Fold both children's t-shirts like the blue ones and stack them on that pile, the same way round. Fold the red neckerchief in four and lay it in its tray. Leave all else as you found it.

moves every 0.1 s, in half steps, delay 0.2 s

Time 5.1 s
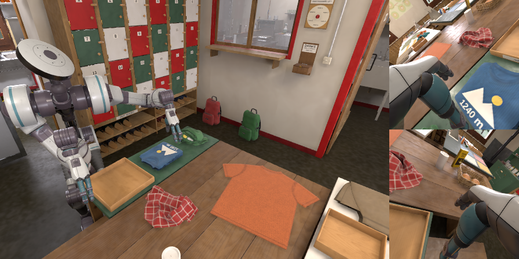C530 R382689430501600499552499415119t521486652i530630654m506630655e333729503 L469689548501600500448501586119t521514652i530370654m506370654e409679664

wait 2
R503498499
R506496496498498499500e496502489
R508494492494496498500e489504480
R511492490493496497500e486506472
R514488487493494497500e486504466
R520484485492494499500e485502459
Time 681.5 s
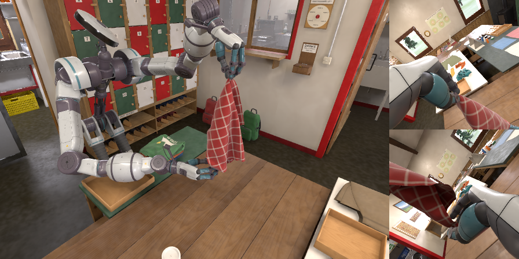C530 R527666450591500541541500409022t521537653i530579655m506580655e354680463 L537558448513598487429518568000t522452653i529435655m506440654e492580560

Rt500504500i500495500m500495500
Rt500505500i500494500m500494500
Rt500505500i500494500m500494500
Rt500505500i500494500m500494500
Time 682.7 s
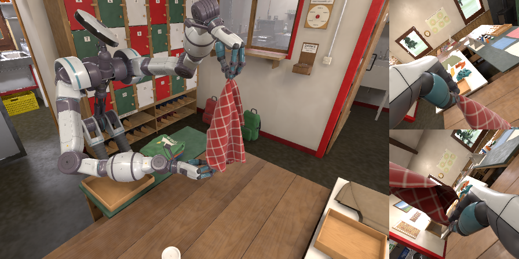C530 R527666450591500541541500409000t521549654i530566656m506562655e354680463 L537558448513598487429518568000t522452653i529435655m506440654e492580560

Ri499486495
hold
hold
hold
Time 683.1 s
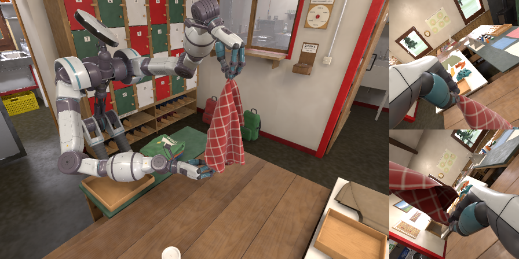C530 R527666450591500541541500409000t521550654i530564655m506561654e354680463 L537558448513598487429518568000t522452653i529435655m506440654e492580560

hold
hold
hold
hold
hold
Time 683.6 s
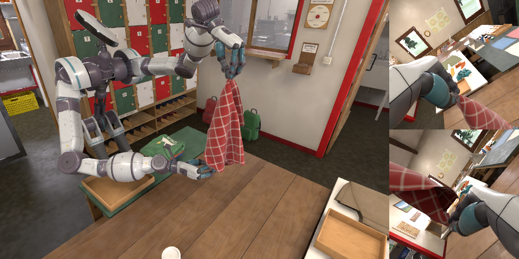C530 R527666450591500541541500409000t521550654i529563655m506561654e354680463 L537558448513598487429518568000t522452653i529435655m506440654e492580560

hold
hold
hold
hold
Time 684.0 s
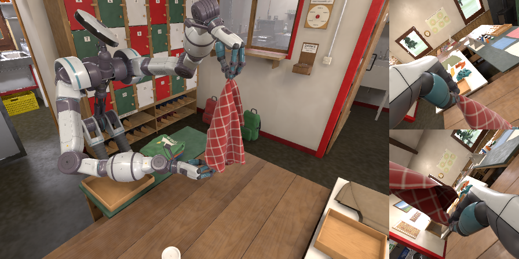C530 R527666450591500541541500409000t521550654i529563655m506561654e354680463 L537558448513598487429518568000t522452653i529435655m506440654e492580560

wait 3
R495492496498500504500 L504504506
R489484491497502507500 L512508514
R480470481494504513500 L522516525
R471462477494504519500 L530524537500502500500
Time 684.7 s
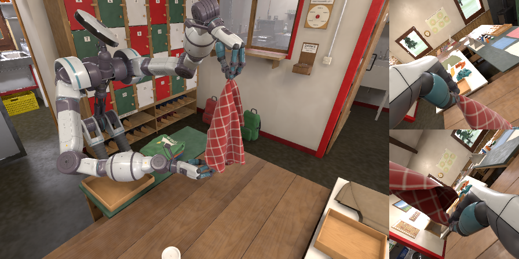C530 R527665449591502541541500409000t521550654i529563655m506561654e354679462 L537559448513598487429518568000t522452653i529435655m506440654e493581560

R462450466492506525500 L540532548
R459446465489508530500 L545536552501502503500e531534548
R460442466488508532500 L545538552501502503500e531532550
R461440468490508533500 L541540552
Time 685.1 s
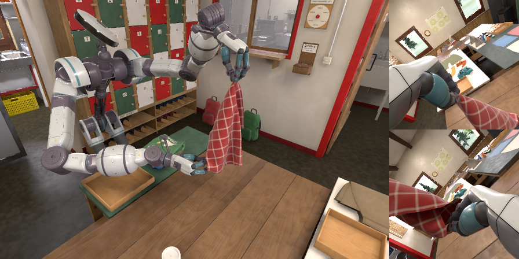C530 R520657443592516536537500407000t521550654i529564655m506561654e348664449 L544564456513598487429518568000t522452653i529435655m506440654e497587567

R466442472490506533500 L538544549500504500500
R471440477488506532500 L535546545
R480440485488508532500e508404471 L532548542
R487440490489508530500e518410479 L527548538502502501500
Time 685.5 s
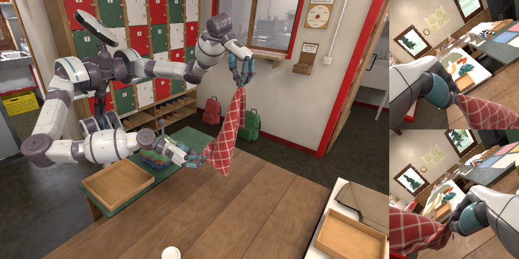C530 R512646437588539529531501405000t521550654i529564655m506561653e343641436 L553573467513598487431518570000t522452653i529435655m506440654e504595577

R495438496487500529500 L522548535
R499438497484494526500 L517548531499502502500
R502440501482488523500 L510552526499502502500
R504440502480484522500e518432493 L504552521502502501500
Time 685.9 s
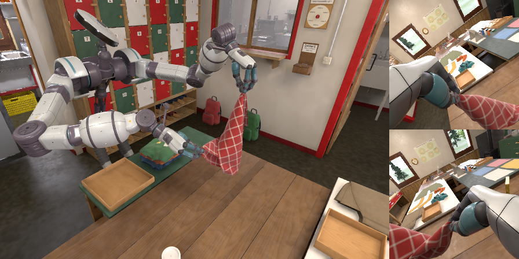C530 R509635434579558522528498404000t521550654i529564655m506561653e345623432 L558583475513598487431518571000t522452653i529435655m506440654e507603586

R504438502478482521500e518430495 L499552517502504501500
R501438503479484519500e516436498 L494556515500504500500
R501438503481484520500e517440501 L494556515498504499500
R502438505481484520500e516440503 L496558515
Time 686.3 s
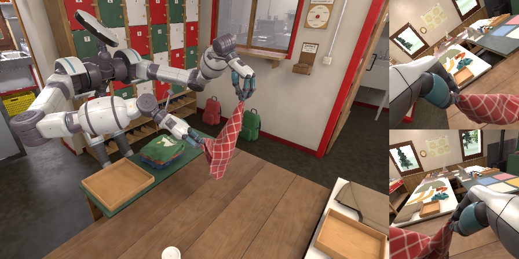C530 R509623435567572519539489409000t520550653i530564655m506561653e349609430 L559594479512598487433517572000t522452653i529435655m506440654e509612592

R503440508481482520500 L496562515500504500500
R503438508481482520500 L496562515500504500500
R501438507479484519500 L494566513499504502500
R501438507479484519500 L494566513e498542536
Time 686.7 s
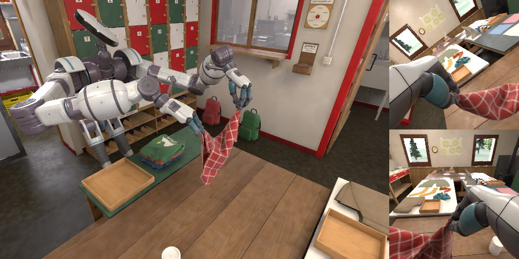C530 R509610436554583515552482416000t520551653i530564655m506561653e353597431 L557607482513598486435519574000t522452653i529435655m506440654e509622599

R502438510481484520500e523442512 L494566513498504499500
R502438512481484518500e527442514 L494568513
R503436514479482517500e526444516 L494570513500504500500
R503438514479482519500e527446518 L495572511500504500500
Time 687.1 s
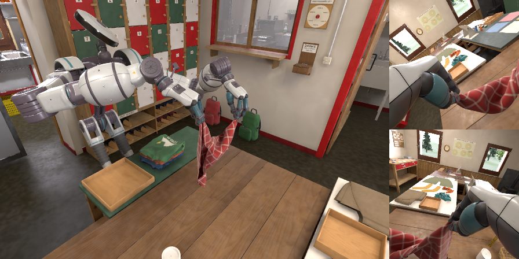C530 R509598437540591508564478426000t520551653i530564655m506561653e358586433 L556621485513598485437520575000t522452653i529435655m506440654e509631607

R502434516479484519500 L496570509498504499500
R501440518481484520500 L493576510
R502446516481486518500 L496570509500504500500
R503450514485488515500 L497558507
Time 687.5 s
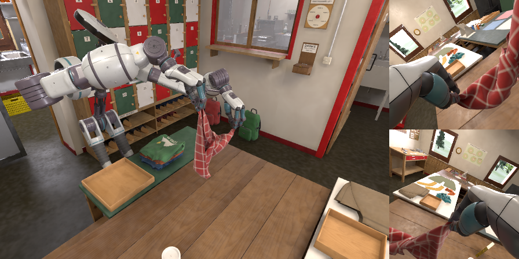C530 R508585440527596497575477438000t520551653i530564655m506561653e364574436 L555636487513598484439520577000t522452653i529435655m506440654e507640613

R502466512489490510500 L498542506498502499500
R498478506493494506500 L499528502
L498512499
R500496500
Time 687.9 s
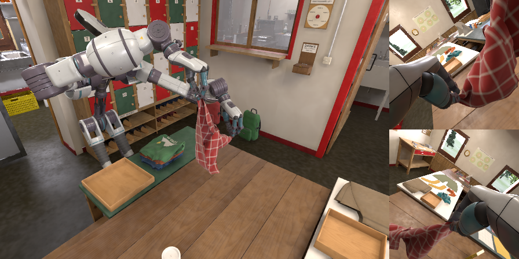C530 R509576442518598489582479447000t519551653i530564655m506561653e369567440 L555647489513598483440521577000t522452653i529435655m506440654e505647618

hold
hold
hold
hold
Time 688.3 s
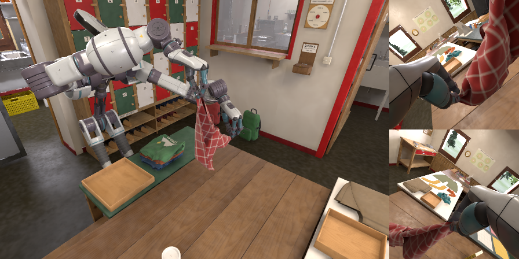C530 R508575442518598489583479448000t519551653i530564655m506561653e369566441 L554648488513598483440521577000t522452653i529435655m506440654e504648619

L494504493t501488496i500510496m500501499
L487510486t500501499i500495500m500488501
L481516479t500516500i500481500m500473502
L478516475t499522501i500476501m500478501
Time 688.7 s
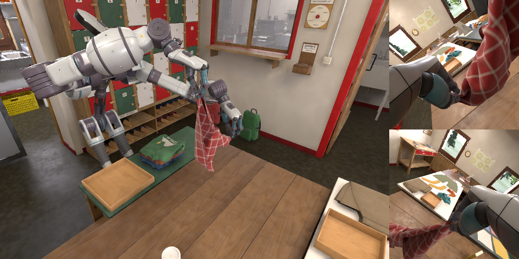C530 R508575443518598489583479448000t519551653i530564655m506561653e369566441 L554648488513598483440521577000t522452653i530435655m506439654e504648618

L480516476t500520501i500481500m500485500
L483514479i500490499m500492499
L491508490
Lm500496500
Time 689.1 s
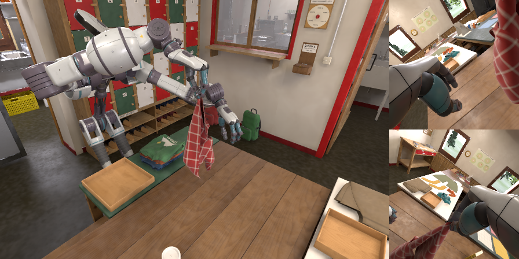C530 R508575442518598489583479448000t519551653i530564655m506561653e369566441 L549652483513598483440521578038t521472654i530413656m506415655e503650615

hold
L500500500
hold
hold
